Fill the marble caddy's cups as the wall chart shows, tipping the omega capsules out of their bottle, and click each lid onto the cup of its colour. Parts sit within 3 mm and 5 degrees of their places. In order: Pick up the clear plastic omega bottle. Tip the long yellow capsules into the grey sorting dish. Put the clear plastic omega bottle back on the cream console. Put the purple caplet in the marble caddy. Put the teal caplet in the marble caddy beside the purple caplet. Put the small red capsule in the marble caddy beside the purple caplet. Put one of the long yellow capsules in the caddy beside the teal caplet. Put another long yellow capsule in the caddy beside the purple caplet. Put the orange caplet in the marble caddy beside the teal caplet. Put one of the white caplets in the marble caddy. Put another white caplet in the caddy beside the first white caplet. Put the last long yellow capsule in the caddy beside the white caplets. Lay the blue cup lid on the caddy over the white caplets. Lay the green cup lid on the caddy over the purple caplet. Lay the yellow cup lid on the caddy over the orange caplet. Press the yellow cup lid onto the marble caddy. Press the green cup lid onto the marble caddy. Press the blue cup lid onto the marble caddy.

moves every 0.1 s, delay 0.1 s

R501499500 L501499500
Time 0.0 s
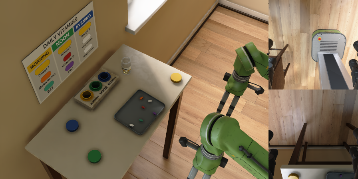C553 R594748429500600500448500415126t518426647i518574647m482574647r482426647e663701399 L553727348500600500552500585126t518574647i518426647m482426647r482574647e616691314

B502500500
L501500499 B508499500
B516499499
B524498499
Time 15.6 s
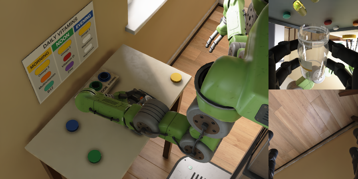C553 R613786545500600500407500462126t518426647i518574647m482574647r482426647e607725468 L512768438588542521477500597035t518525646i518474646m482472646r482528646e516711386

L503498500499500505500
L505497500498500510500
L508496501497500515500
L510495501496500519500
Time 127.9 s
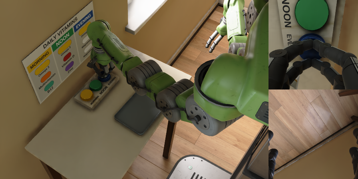C553 R613787545500600500407500462126t518426647i518574647m482574647r482426647e607726468 L466770484498600501416498555000t518506646i518494646m482492645r482503645e511702420

L503501497499500499500i500503498r500499499
L503502495t500498499
L502502496
L502504496
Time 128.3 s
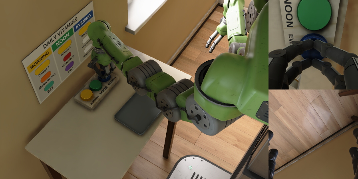C553 R613787545500600500407500462126t518426647i518574647m482574647r482426647e607726468 L467771483499600500416499555000t518507646i518494646m482491645r482505645e512703420

L501505498t500496498i500506498m500504498r500496498
L501508498t500486493i500519490m500518491r500482490
L501510498t500477487i500531480m500530482r500470481
L501512498t500475486i500534477m500533479r500468478
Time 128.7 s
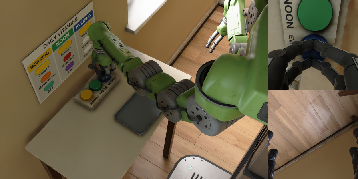C553 R614787545500600500407500462126t518426647i518574647m482574647r482426647e607726468 L467772483498600500416498554000t518505645i518495645m482493644r482503644e511702420

L501514497i500534478
L501515497r500469479
L502518497i500535478
L502520497t500476486m500533480
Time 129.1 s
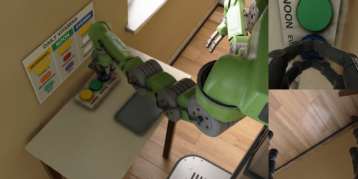C553 R614787544500600500407500462126t518426647i518574647m482574647r482426647e607726468 L467772483498600501416498554000t518504645i518494645m482493644r482502644e511702421

L501523497499501498500r500468479
L501525497i500536478
L497502501500500500500
hold
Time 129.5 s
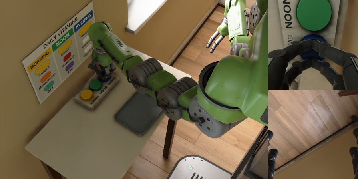C553 R614787544500600500407500462126t518426647i518574647m482574647r482426647e607726468 L467772483498600500416498555000t518504645i518495645m482493645r482502645e511701421

Li500536477r500468478
Lt500475485i500536476m500534479
Lr500467477
hold
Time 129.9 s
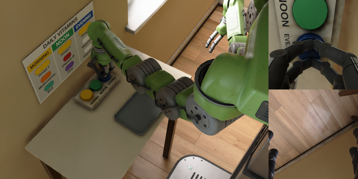C553 R613787545500600500407500462126t518426647i518574647m482574647r482426647e607726468 L466772485497600500416498555000t518505646i518495646m482493645r482503645e511701421

L501502497
L501496497m500533478
L501491497
L501491498r500467477
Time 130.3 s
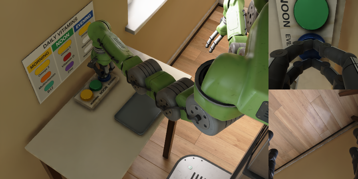C553 R613787545500600500407500462126t518426647i518574647m482574647r482426647e607726468 L465770484498600501416498555000t518504646i518495646m482493645r482503645e511702420

hold
hold
L500498499
R500500499 L500497499t500477486i500534477m500532480r500469479
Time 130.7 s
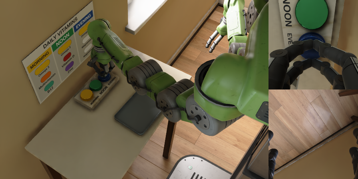C553 R613787545500600500407500462126t518426647i518574647m482574647r482426647e607726468 L466769484498600501416498555000t518504646i518495646m482493645r482503645e511702420

L501489498t500498500i500512496m500510497r500491497
L503480495t500539508i500464507m500465507r500539508
L507471489t500566502i500441504m500440504r500566503
L512468482t500559499i500437501m500436499
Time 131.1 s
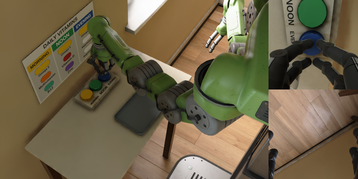C553 R613787545500600500407500462126t518426647i518574647m482574647r482426647e607726468 L467762483498600501416498555052t518538654i518470653m482468653r482531654e513703418

L515468477t500536493i500455493m500458494r500544493
L516473476t500515495r500519494
L514480479i500491496
L511486484t500503499
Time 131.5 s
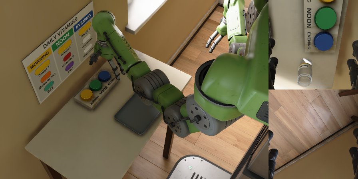C553 R613787545500600500407500462126t518426647i518574647m482574647r482426647e607726468 L473751474497600502416497555126t518575647i518426647m482426647r482573647e518706411

L506493491
L502498496t500498500
hold
hold
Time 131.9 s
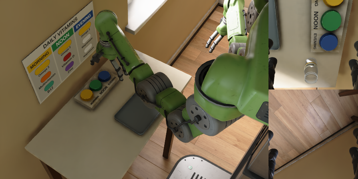C553 R613787545500600500407500462126t518426647i518574647m482574647r482426647e607726468 L474749472498600501416498555126t518574647i518426647m482426647r482574647e519706410

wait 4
L500500498
hold
hold
L501499498
hold
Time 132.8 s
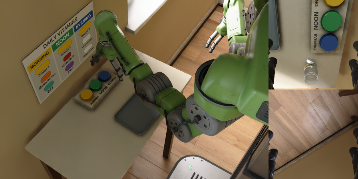C553 R613787545500600500407500462126t518426647i518574647m482574647r482426647e607726468 L474749472498600501416498555126t518574647i518426647m482426647r482574647e519706410

hold
hold
hold
hold
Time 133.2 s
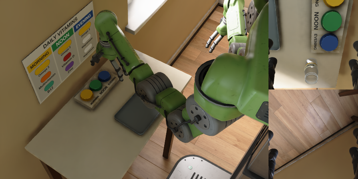C553 R613787545500600500407500462126t518426647i518574647m482574647r482426647e607726468 L474749472498600501416498555126t518574647i518426647m482426647r482574647e519706410

hold
hold
hold
hold
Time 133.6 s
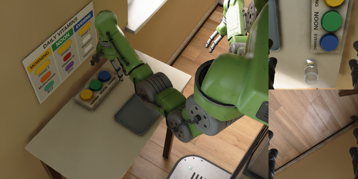C553 R613787545500600500407500462126t518426647i518574647m482574647r482426647e607726468 L474749472498600501416498555126t518574647i518426647m482426647r482574647e519706410

done
